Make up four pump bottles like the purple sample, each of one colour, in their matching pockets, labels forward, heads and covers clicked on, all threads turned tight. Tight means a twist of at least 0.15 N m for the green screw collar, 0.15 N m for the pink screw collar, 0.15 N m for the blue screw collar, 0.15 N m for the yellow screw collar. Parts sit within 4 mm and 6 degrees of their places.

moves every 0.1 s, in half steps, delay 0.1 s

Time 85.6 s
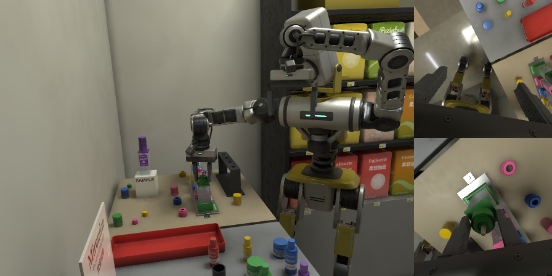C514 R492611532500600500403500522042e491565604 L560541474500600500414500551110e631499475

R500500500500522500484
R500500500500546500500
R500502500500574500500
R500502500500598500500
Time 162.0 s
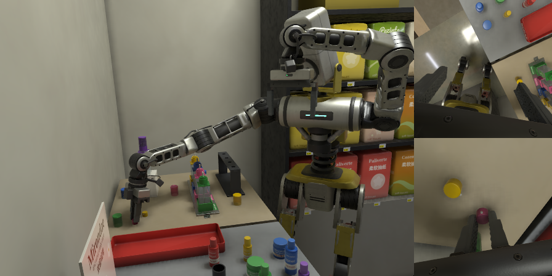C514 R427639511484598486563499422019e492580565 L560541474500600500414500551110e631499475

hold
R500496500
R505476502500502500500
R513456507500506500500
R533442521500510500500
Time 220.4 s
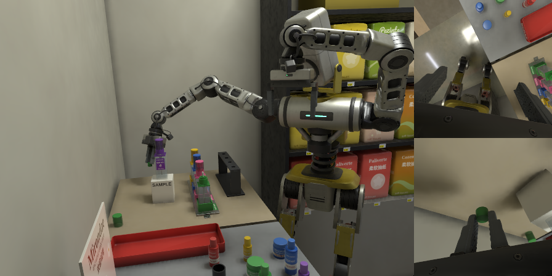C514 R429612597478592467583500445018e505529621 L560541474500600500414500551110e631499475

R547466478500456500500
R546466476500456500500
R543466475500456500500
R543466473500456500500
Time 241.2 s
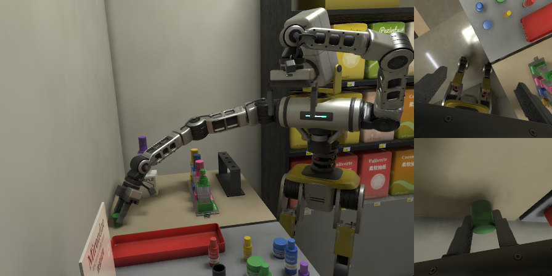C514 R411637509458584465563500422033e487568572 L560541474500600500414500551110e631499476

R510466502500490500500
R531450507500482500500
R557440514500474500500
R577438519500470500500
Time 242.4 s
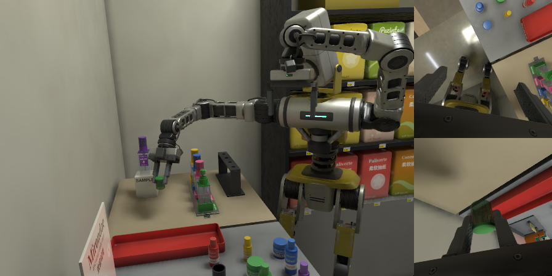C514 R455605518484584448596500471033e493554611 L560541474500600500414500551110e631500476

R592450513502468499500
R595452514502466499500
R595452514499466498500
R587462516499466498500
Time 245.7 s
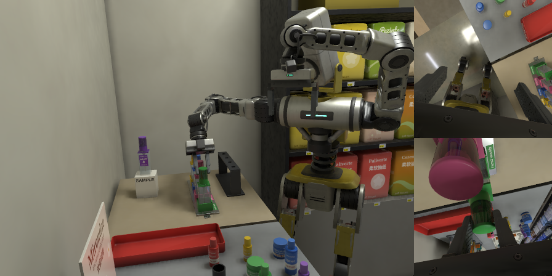C514 R492604531509583445599500515033e507552630 L561541475500600500414500551110e631499475

hold
hold
hold
R500500500500500500515
R500494500
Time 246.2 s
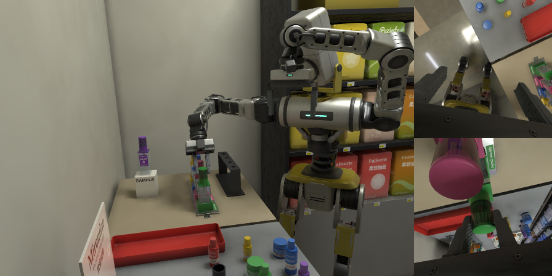C514 R492604531509583445599500516033e507552630 L560541474500600500414500551110e631499476

R502474499
R504454498
R513444491505496502500
R528446484513488503500
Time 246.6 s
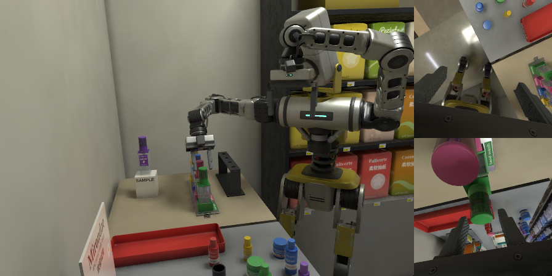C514 R493598531509583445599500515048e507552631 L560541474500600500414500551110e631499476

R545476474522478504500
R560510469529470508500
R572530465533466512500
R578534464534466514500
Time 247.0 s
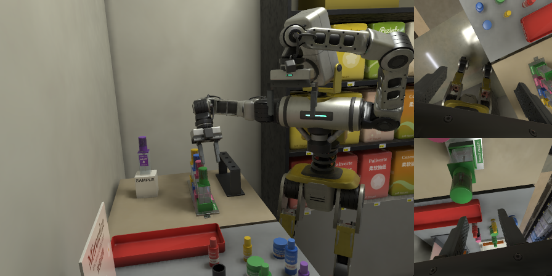C514 R502593526513591460595500531048e498552619 L560541474500600500414500551110e631499476

R583526459532466515500e444506362
R581516456532468517500e459500348 Le501498497
R571510459528468519500e475496346
R557508466524472517500e495494368 Le500504500
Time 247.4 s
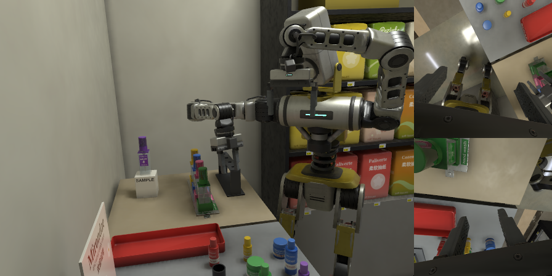C514 R520598517507599488584500554048e486553589 L560541474500600500414500551110e631499475

R533504481514484511500
R510500493504494503500
R500500500
hold
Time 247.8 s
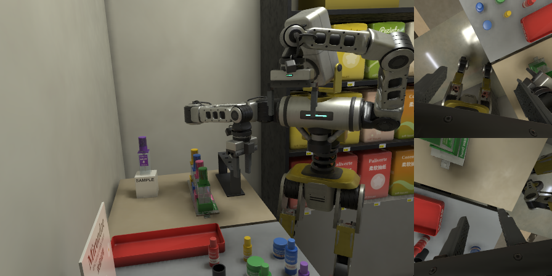C514 R528599512499600500576500565048e486552570 L560541474500600500414500551110e631499475

hold
hold
hold
hold
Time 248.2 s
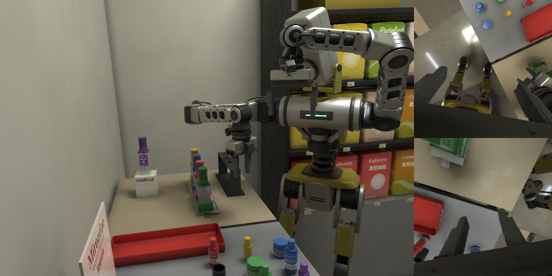C514 R528599512500600500576500565048e486552571 L560541474500600500414500551110e631499475

hold
hold
hold
hold
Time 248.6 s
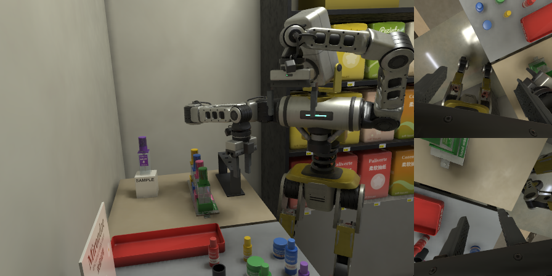C514 R528599512500600500576500565048e486552571 L560541474500600500414500551110e631499475

done
